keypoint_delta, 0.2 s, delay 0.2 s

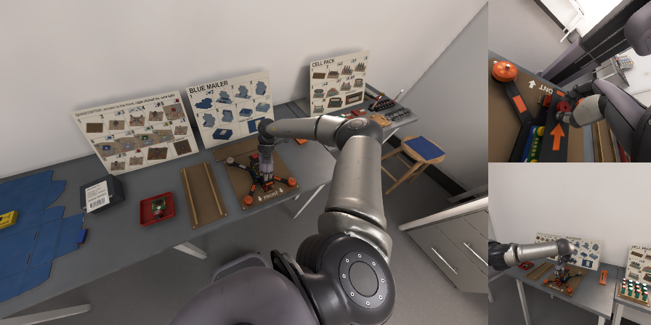R 94 592 344, 1 100 -2, -4 -2 -100, 17, tips 12 23 105, 21 52 106, 4 54 106, -8 36 46. Base. Head -22 55. Camera 664, 0 82 57, 100 0 0

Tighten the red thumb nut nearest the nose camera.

R500500499499500511498500493t500495500i501506500m500505500r500500500 B500500500
